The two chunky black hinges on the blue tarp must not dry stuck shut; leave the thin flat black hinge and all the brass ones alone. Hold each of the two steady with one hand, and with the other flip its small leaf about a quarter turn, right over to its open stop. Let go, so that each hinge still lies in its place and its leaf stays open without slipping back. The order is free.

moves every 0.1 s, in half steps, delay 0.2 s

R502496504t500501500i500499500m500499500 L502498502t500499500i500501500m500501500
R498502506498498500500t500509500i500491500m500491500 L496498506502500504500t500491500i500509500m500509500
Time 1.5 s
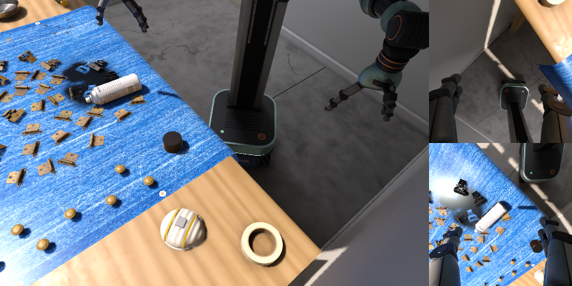C554 R432635465500600500599500488126t500425646i512574647m488574647e427570545 L602635379500600500401500512126t500575645i512426647m488426647e612586458

R492512508498494500500t500512500i500488500m500488500 L486494512504500510500t500488500i500512500m500512500
R484522512496490500500t500511500i500489500m500489500 L476492517508500516500t500489500i500511500m500511500
R480530516496488500500t500508499i500490499m500490499 L465492523512498522500t500492500i500511500m500511500
R476536517494484500500t500506500i500489500m500489500 L455492527515498528500t500493500i500511500m500511500
R474542517492482500500t500506500i500489500m500489500 L451492529515498530500t500494500i500511500m500511500
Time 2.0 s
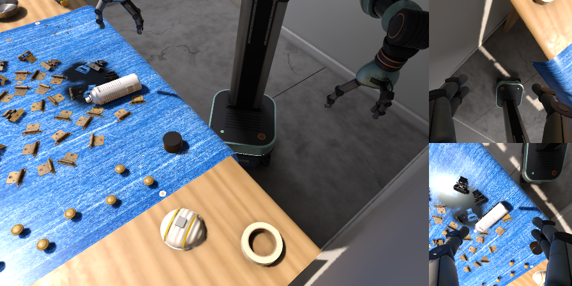C554 R430639466500600498600500493106t500438646i512561647m488561647e426567546 L598635381492600504401491512107t500563646i512439647m488439647e612586458

R468546519492480500500t500506500i500488500m500488500 L451492529515500532500t500494500i500511500m500511500
R466550521492480498500t500507500i500496500m500496500 L451492531515500532500t500494500i500504500m500504500
R466550521492480500500t500508500i500496500m500496500 L449492531517498532500t500493500i500504500m500504500
R468550521492480500500t500508500i500497500m500497500 L449494531517498532500t500492500i500504500m500504500
R467550523492480500500t500501500i500495500m500495500 L449492531515498534500t500499500
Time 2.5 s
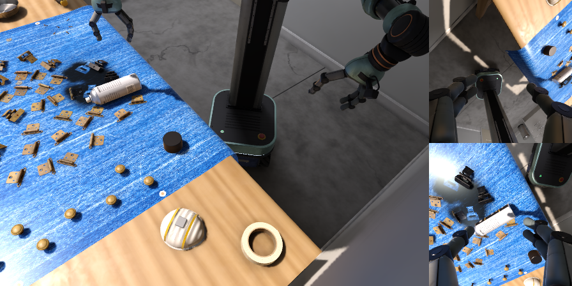C554 R420653471502600492599499512081t500448646i512547647m488547647e425564549 L582633389462591519408460507083t500552646i512452647m488452647e613586457

R468550521492480500500t500512500i500486499m500486499 L451492531515498532500t500487499i500513499m500513499
R470552519492478500500t500503500i500499500m500499500 L449494531515498532500t500498500i500501500m500501500
R472554517492478500500t500507500i500497500m500497500 L447494531517500532500t500501500i500499500m500499500
R474554515494480500500t500498499i500506500m500506500 L449494531515500532500t500502500i500495500m500495500
R476556513494480500500 L449492529515498532500
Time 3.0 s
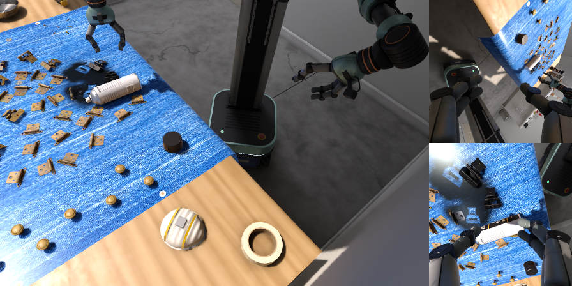C554 R411668476506599486595499531065t500457646i512540647m488540647e430575553 L567631397438572531424435498069t500545646i512459647m488459647e613588459

R484552512492482500500t500497500 L449494531515498532500
R490548510494484500500 L449494531515498532500
R494542508494486502500 L451494531515500530500
R498534504496488502500 L457494527513500526500
R500524502496490500500 L466494521512498522500
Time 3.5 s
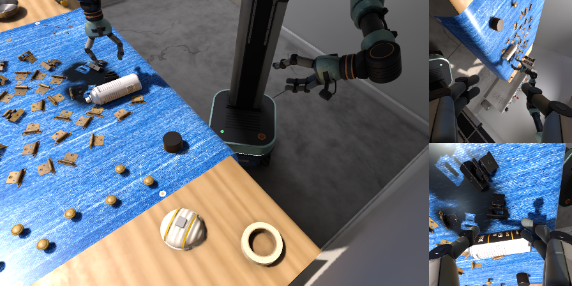C554 R407682478509598481589500546071t500455646i512543646m488543646e437588550 L553629405420546539445417486072t500545646i512456647m488456647e611590461

R500514502498494500500 L476496517508498516500
R502506502 L488496510504500510500
R502500502
R502498502
L504498504
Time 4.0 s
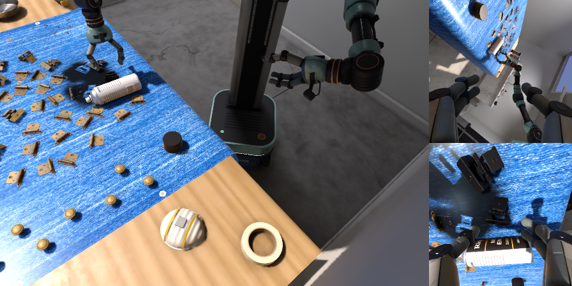C554 R407686478510597480587501550071t500455646i512543646m488543646e439592549 L546628408415533541456412481072t500545646i512456647m488456647e609590461

hold
hold
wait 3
R504494502 L504496506
R504494504
hold
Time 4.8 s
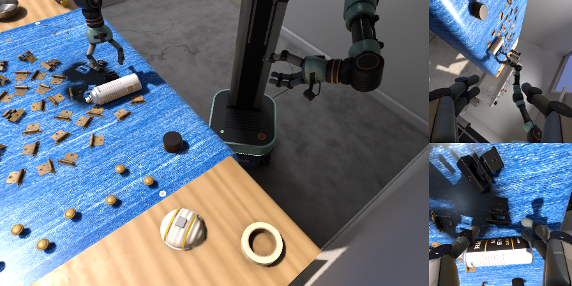C554 R407686478510598480587501550071t500455646i512543646m488543646e439592549 L546628408415534541456412481072t500545646i512456647m488456647e609591462

hold
L504496502
R502498500t500503500i500498500m500498500
R500508494498498500500t500506500i500495500m500495500
R498520488t500502500i500498500m500498500
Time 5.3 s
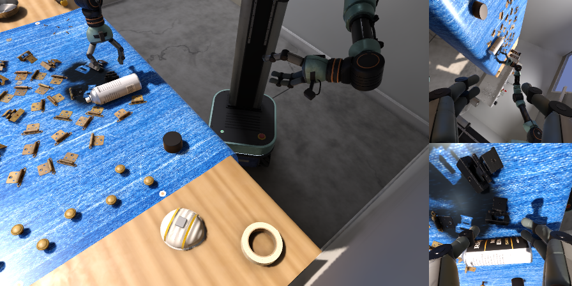C554 R407686478510598480587501550071t500455646i512543646m488543646e439591549 L547628408415534541456412481072t500545646i512456647m488456647e609592462

R500532486t500508499i500494500m500494500
R502538488500498500500t500499500i500501500m500501500
R504536492i500501500m500501500
R506528494
R504518498500500502500
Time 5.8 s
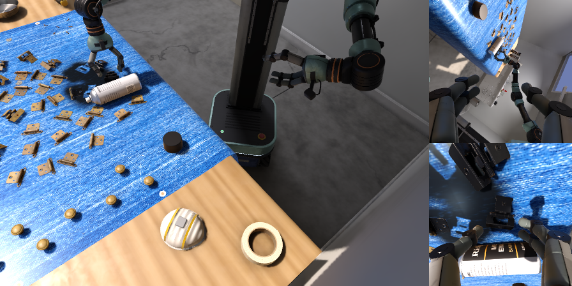C554 R406694475511597480586501551062t500460646i512539647m488539647e443597542 L547628408415534541456412481072t500545646i512456647m488456647e609591462

R504510500
R502502500
hold
hold
hold
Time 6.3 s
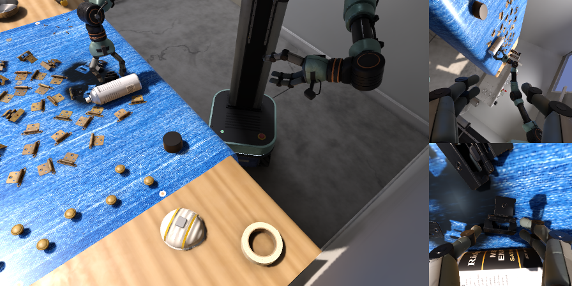C554 R407698474511597480586501552065t500458646i512541646m488541646e446600537 L547628408415534541456412481072t500545646i512456647m488456647e609592462

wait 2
Rt500501500i500499500m500499500
R502500502t500502500i500498500m500498500
R502502502t500505499i500496500m500496500
R502502502500502500500t500507500i500493500m500493500
Rt500501500i500499500m500499500
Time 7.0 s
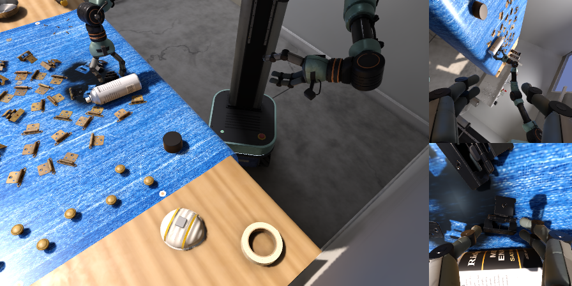C554 R407698474511597480586501552063t500459646i512540646m488540646e446600537 L547628408415534541456412481072t500545646i512456647m488456647e609592462

Rt500505500i500496500m500496500
Rt500505500i500495500m500495500
hold
Rt500501500i500499500m500499500
Rt500504499i500498500m500498500
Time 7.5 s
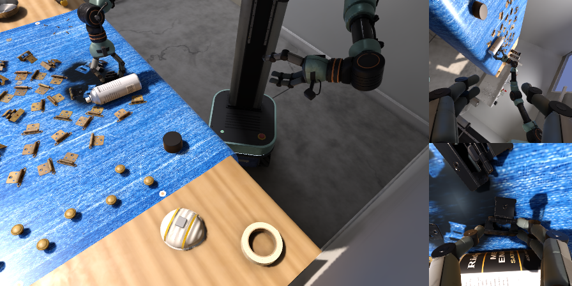C554 R407699474511597480586501551053t500465646i512534647m488535647e447600537 L547628408415534541456412481072t500545646i512456647m488456647e609592462

Rt500507498i500497499m500496499
hold
Rt500506499i500496499m500494499
hold
Ri500496500
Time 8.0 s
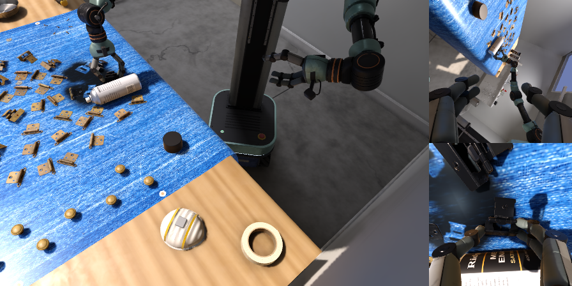C554 R407699474511597480586501551052t500466645i512534646m488536647e447600537 L547628408415534541456412481072t500545646i512456647m488456647e609592462

R502494500t500504500i500496500m500495500 Lt500496500i500504500m500504500
R502488500m500495500 Lt500488500i500512500m500512500
R502480502t500504500i500497500m500495500 Li500512500m500512500
R502470504i500497500m500494499 Lt500488500i500512500m500512500
R502458502500498500500m500495499 Lt500488500i500512500m500512500
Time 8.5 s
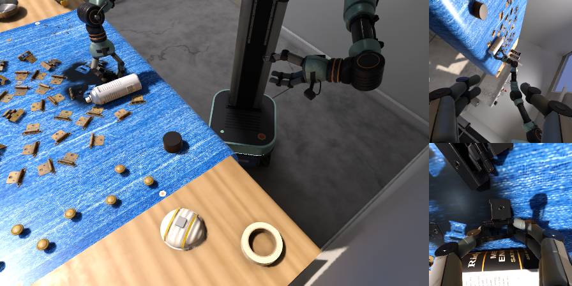C554 R407698474511597480586501551042t500471645i512529646m488531647e446600538 L547628408415534541456412481058t500538646i512463647m488463647e609592462

R502440500498494496500t500502500i500498500m500496499 Lt500494500i500504500m500504500
R506424500496492492500t500501500m500497499 Lt500490497i500507498m500507498
R516408494496488488500i500499500m500498500 Lt500496500i500503500m500503500
R530402489496486486500t500500501 Lt500497500i500504500m500504500
R548404479496484486500i500500499 L502498502t500501501i500500501m500500501
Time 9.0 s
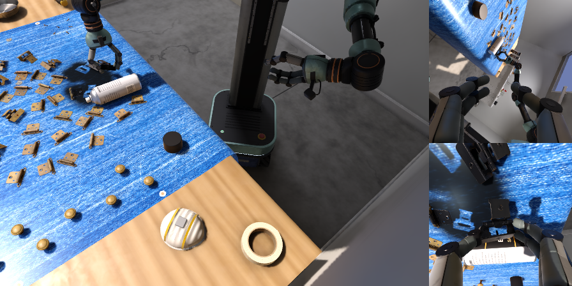C554 R408683474515597479584499554041t500471645i512528647m488531647e438591546 L547628408415534541456412481031t500524645i512475646m488475646e609592462

R567420473496486486500t500498500i500502500m500499500 Lt500487496i500510498m500510498
R581434464494484486500m500501500 Lt500499500i500502500m500502500
R589448460494484486500m500501500 Lt500493498i500506499m500506499
R595460456496484484500t500499500 Lt500506502i500498501m500498501
R595470456496486484500 Li500498501m500498501
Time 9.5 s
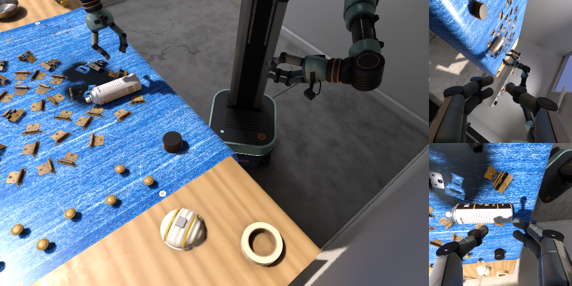C554 R421664467528594479576492565041t500470645i512529646m488529647e432580549 L547628408415534541456412481018t500516644i512481646m488481646e609591462

R597474456494486486500
R597472456494484486500
R597472456494484486500
R597472458496486486500
R597474458496486486500
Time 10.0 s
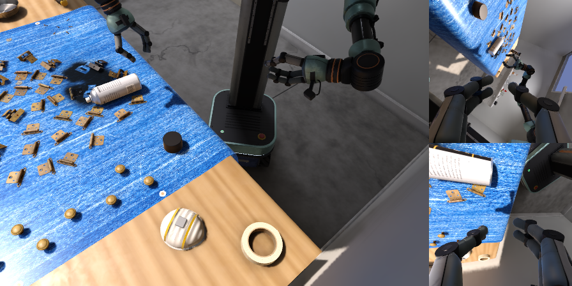C554 R449655454545587480563485576043t500470645i512529646m488530647e440594542 L547628408415534541456412481025t500522645i512480647m488480647e609591462

R599472456494484486500
R597472454494484486500
R599472454496486486500 L502498502
R597474456496486486500
R599472456494484486500
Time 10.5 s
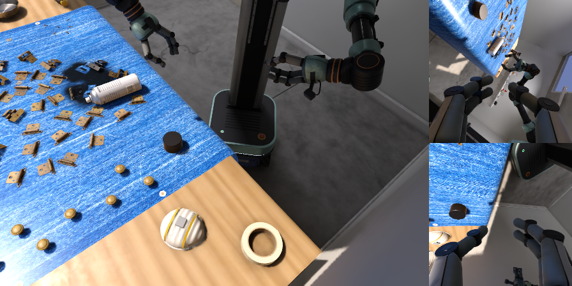C554 R472649443557581483551481584043t500470645i512529646m488530647e452605532 L547628408415534541456412481025t500522645i512480647m488480647e609591462

R599472456494484486500
R599474456496486486500
R597474456496486486500
R595474458496486486500
R595472458496486486500
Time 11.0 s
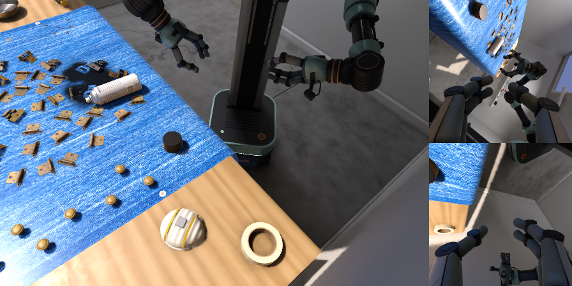C554 R501641430569571490535479591043t500470645i512529646m488530647e475613512 L547628408415534541456412481025t500522645i512480647m488480647e609591462

R593474458494486486500
R585476462494486488500
R573480468496488490500
R557482475498492492500
R540488483498496494500
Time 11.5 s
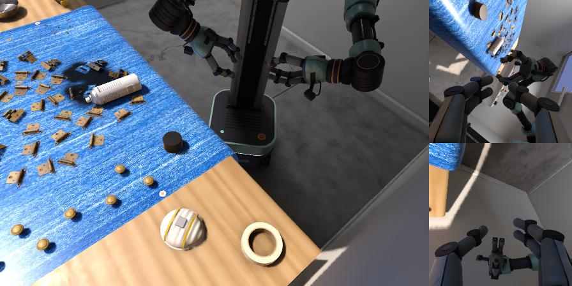C554 R525635418579562497520479596043t500470645i512529646m488530647e491610497 L547628408415534541456412481025t500522645i512480647m488480647e609591462

R528490489498496496500
R518492494
R508496498
hold
hold
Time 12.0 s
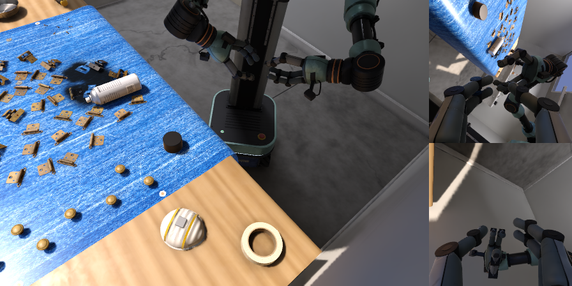C554 R533633414581559500515479597043t500470645i512529646m488530647e496608493 L547628408415534541456412481025t500522645i512480647m488480647e609591462

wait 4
R500498504 L500496504
hold
hold
hold
R484506512500502502500t500491500i500509500m500508500
R464512521500506506500t500485500i500515500m500514500
R441522533502510508500t500487500i500513500m500513500
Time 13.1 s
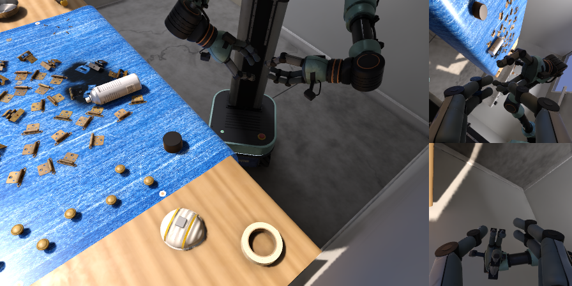C554 R533633414581559500515479597043t500470645i512529646m488530647e496608493 L547628408415534541456412481025t500522645i512480647m488480647e609591462

R427526538504512510500
R415532544506514514500
R409534548504516516500
R409536548504516514500
R409536548506516514500
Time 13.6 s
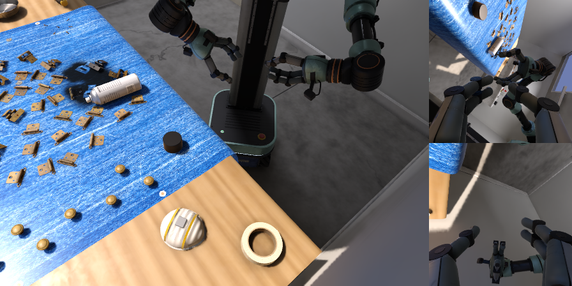C554 R515640423574567493528478594071t500455645i512543647m488543647e482613507 L547628408415534541456412481025t500522645i512480647m488480647e609591462

R409536548506516516500
R409536550504516516500
R409536550504516516500
R407536550506516516500
R409534548506516514500
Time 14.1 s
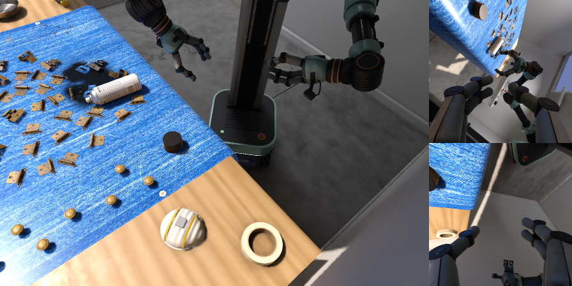C554 R490650435563576486544480587071t500455645i512544647m488544647e465612524 L547628408415534541456412481025t500522645i512480647m488480647e609591462

R411536546504516514500
R411536546504516516500
R409536548506516516500
R411534548506516516500
R411536548504516516500
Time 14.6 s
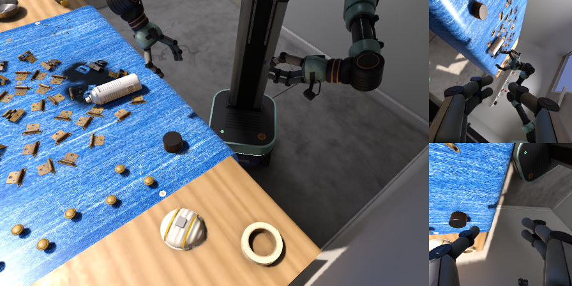C554 R468660446551584481558483580071t500455645i512544647m488544647e453606536 L546628408415534541456412481025t500522645i512480647m488480647e609591462

R411536548504516516500
R409536548504518516500
R411534548504518516500
R409536550506516516500
R411534548506516516500
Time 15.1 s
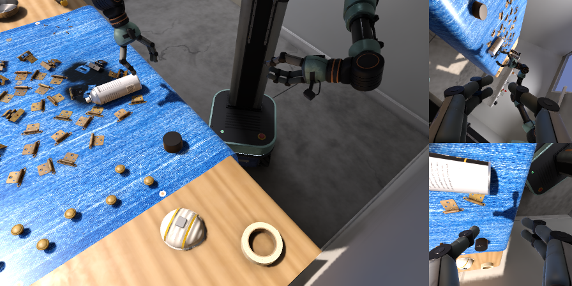C554 R440671460534592478572490568071t500455645i512544647m488544647e441595547 L546628408415534541456412481025t500522645i512480647m488480647e609591461

R411536546506516516500
R413534546504516516500
R419532542504514514500
R433526537504512512500
R451518527504510510500
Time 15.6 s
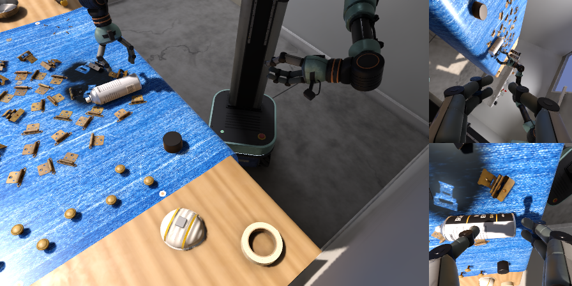C554 R418680470519596479582496558071t500455645i512544647m488544647e439591548 L546628408415534541456412481025t500522645i512480647m488480647e609591461

R470512519502506508500
R482506512500504504500
R494500506500502502500
hold
R502496502
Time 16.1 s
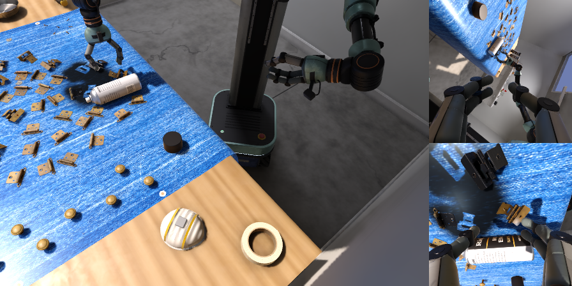C554 R405685477511597480586501551071t500455645i512544647m488544647e439592547 L546628408415534541456412481025t500522645i512480647m488480647e609591461

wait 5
R504496500
hold
hold
hold
R504498502500496500500t500502500i500498500m500498500
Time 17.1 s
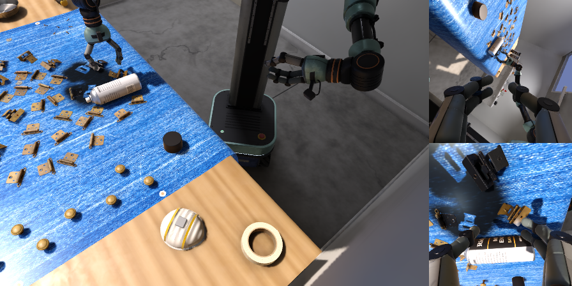C554 R405685477510597480586501551071t500455645i512544647m488544647e439592547 L546628408415534541456412481025t500522645i512480647m488480647e609591461

R504498502500490502500t500506500i500496500m500496500
R504498502502484504500t500502500i500499500m500499500
R506498502502478504500t500505500i500496500m500496500
R508498504502474504500t500499500i500499500m500499500
R508498504502470506500
R508498504504466506500i500501500m500501500
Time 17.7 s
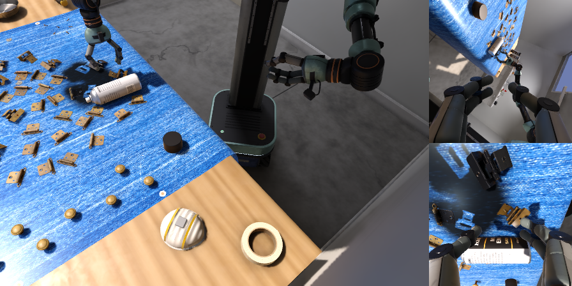C554 R406686477511598482580502560065t500459646i512541647m488541647e440592547 L546628408415534541456412481025t500522645i512480647m488480647e609591461

R508498504504464506500
R506498504504464508500
R508500504504464508500
R508500504504464506500
R510498504502464506500
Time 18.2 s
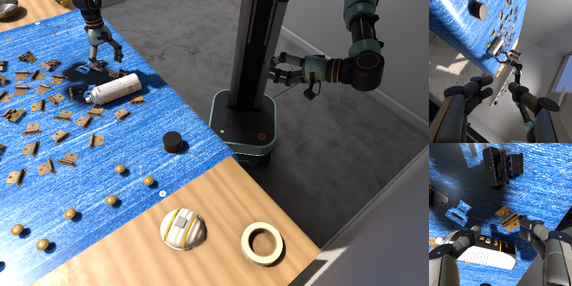C554 R407686478510599488558504582065t500458645i512541647m488541647e440593545 L546628408415534541456412481025t500522645i512480647m488480647e609591461

R508498504502464506500
R508500506504464506500
R508502504504464506500
R508502502502464508500
R510502504502464508500
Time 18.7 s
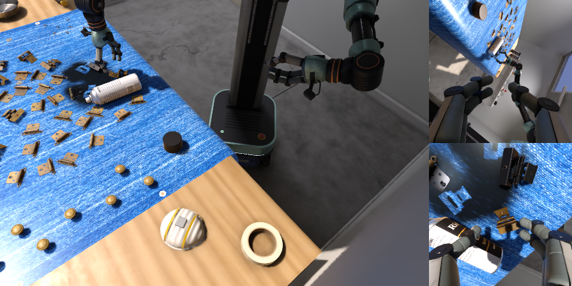C554 R409687479507600495524504597065t500458645i512541647m488541647e442595544 L546628408415534541456412481025t500522645i512480647m488480647e609591461

R510502504504464506500
R508504506504464506500
R508508504504466506500
R508518504502474506500
R506528502502480504500
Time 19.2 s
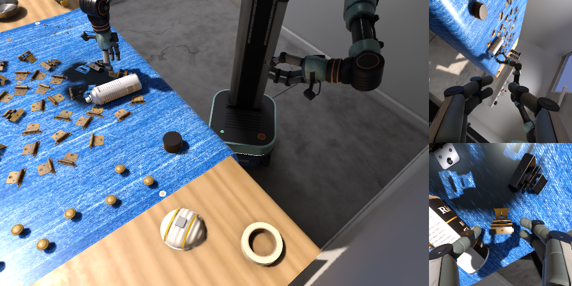C554 R410688479503600499494502600065t500458645i512541647m488541647e443597544 L546628408415534541456412481025t500522645i512480647m488480647e609591461

R504534502500488502500
R504536502
R502528502
R502516502
hold
